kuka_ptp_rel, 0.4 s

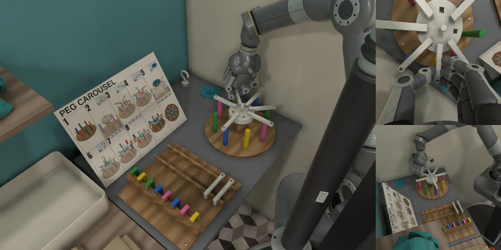R joints -25 29 12 96 -16 63 -92, 519 349 117, -4 12 -99, -33 94 13, 5, tips 0 -16 175, 30 13 177, 0 13 178, -30 13 177. Torso joints 679. Base. Camera -388 292 847, 68 20 -71, 24 -97 -4

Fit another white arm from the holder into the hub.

PTP_REL {A1 0.00, A2 -0.06, A3 0.02, A4 -0.03, A5 -0.03, A6 0.10, A7 -0.01}
GRIP(6.3)
SET_thumb({thumb_x 0.0, thumb_y -30.7, thumb_z 16.0})
SET_index({index_x 0.0, index_y 16.1, index_z 7.3})
SET_middle({middle_x 0.0, middle_y 18.1, middle_z 8.0})
SET_ring({ring_x 0.0, ring_y 17.8, ring_z 7.0})
